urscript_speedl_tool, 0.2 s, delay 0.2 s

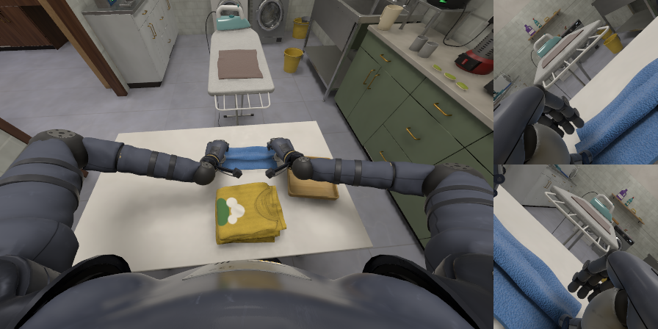R 111 575 430, -11 91 39, -31 -41 86, 28, tips 15 25 125, 21 68 125, 4 69 125, -13 69 122, -28 71 109. L -96 576 422, 3 91 41, -15 41 -90, 28, tips 14 -25 125, 21 -68 126, 4 -69 126, -12 -69 122, -28 -71 109. Base. Head 0 57. Camera 621, 0 84 54, 100 0 0

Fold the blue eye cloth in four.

speedl(in_tool([0.003, 0.010, -0.028, 0.30, 0.07, -0.02]), a=5) # right
rq_move(158) # right
set_thumb([0.000, -0.008, 0.000]) # right
set_index([0.000, 0.009, 0.000]) # right
set_middle([0.000, 0.009, 0.000]) # right
set_ring([0.000, 0.009, 0.000]) # right
set_little([0.000, 0.008, 0.000]) # right
speedl(in_tool([-0.001, -0.006, -0.032, -0.30, 0.06, 0.02]), a=5) # left
rq_move(160) # left
set_thumb([-0.004, 0.007, 0.000]) # left
set_index([0.000, 0.000, 0.000]) # left
set_middle([0.000, 0.000, 0.000]) # left
set_ring([0.000, -0.006, 0.000]) # left
set_little([0.000, -0.008, 0.000]) # left
set_base([0.000, 0.000, 0.00])
set_head([0.00, 0.00])
